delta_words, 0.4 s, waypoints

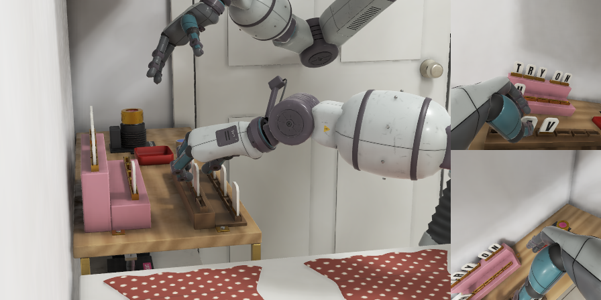R -119 220 1691, -10 65 -75, -77 43 47, 119, tips 21 -14 152, 30 130 154, 6 130 155. L -57 383 1355, -30 67 68, 94 8 34, 19, tips 22 -38 153, 30 -77 155, 6 -78 154. Base. Camera 482, 0 25 97, 100 1 0

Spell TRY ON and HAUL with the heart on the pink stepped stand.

R right 0t500500500i500500500 L down 6 away 3 tipaway 0 close 5t500499500i500503500m500502499
